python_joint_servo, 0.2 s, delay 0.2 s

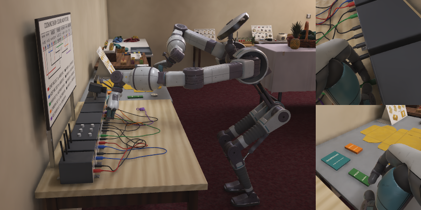R joints 151 39 -113 129 -119 96 -16, 700 -124 153, 46 20 -86, 41 -91 0, 5, tips 24 40 133, 26 77 135, 9 54 93. L joints 124 34 -92 56 61 -88 126, 1006 399 34, 28 -16 -95, 10 -98 19, 0, tips 24 -43 133, 27 -68 136, 9 -56 78. Torso joints 292. Base. Camera 863 2251 702, -8 -95 -30, -100 8 0
right.servo_j([2.642, 0.685, -1.975, 2.256, -2.076, 1.680, -0.272])
right.gripper.move(0.005)
right.move_thumb(0.024, 0.040, 0.133)
right.move_index(0.026, 0.077, 0.135)
right.move_middle(0.009, 0.054, 0.093)
left.servo_j([2.167, 0.595, -1.613, 0.981, 1.073, -1.541, 2.191])
left.gripper.move(0.000)
left.move_thumb(0.024, -0.043, 0.133)
left.move_index(0.027, -0.068, 0.136)
left.move_middle(0.009, -0.056, 0.078)
torso.move(0.292)
base.move(0.000, 0.000, 0.000)

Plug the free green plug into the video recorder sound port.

right.gripper.move(0.006)
left.servo_j([2.167, 0.597, -1.613, 0.985, 1.074, -1.544, 2.194])
left.move_thumb(0.025, -0.041, 0.133)
left.move_index(0.028, -0.070, 0.136)
left.move_middle(0.009, -0.056, 0.077)
